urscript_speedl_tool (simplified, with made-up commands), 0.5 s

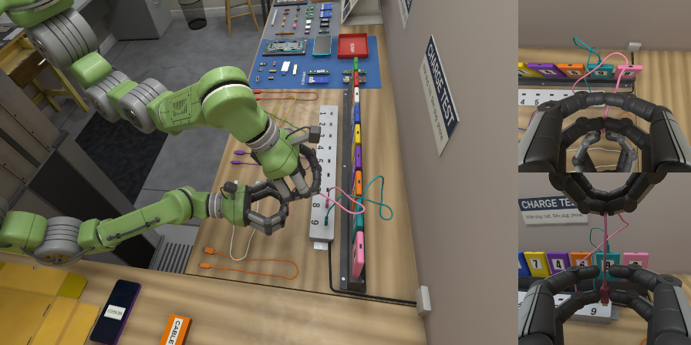R -14 587 355, 100 6 -6, -6 1 -100, 9, tips 18 -13 131, 18 13 131, -18 13 131, -18 -13 131. L 36 497 344, 49 87 -9, -18 0 -98, 0, tips 18 5 131, 18 -5 132, -18 -6 131, -18 6 131. Base. Camera 756, -11 78 61, 99 14 0

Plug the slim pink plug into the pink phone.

right: speedl(in_tool([0.000, 0.000, 0.000, 0.00, 0.00, 0.00]), a=5)
right: rq_move(255)
right: set_thumb([0.000, 0.013, 0.000])
right: set_index([0.000, -0.012, 0.000])
right: set_middle([0.000, 0.001, -0.001])
right: set_ring([0.000, -0.001, -0.001])
left: speedl(in_tool([0.000, 0.000, 0.000, 0.00, 0.00, 0.00]), a=5)
left: rq_move(255)
left: set_thumb([0.000, 0.000, 0.000])
left: set_index([0.000, 0.000, 0.000])
left: set_middle([0.000, 0.000, 0.000])
left: set_ring([0.000, 0.000, 0.000])
set_base([0.000, 0.000, 0.000])
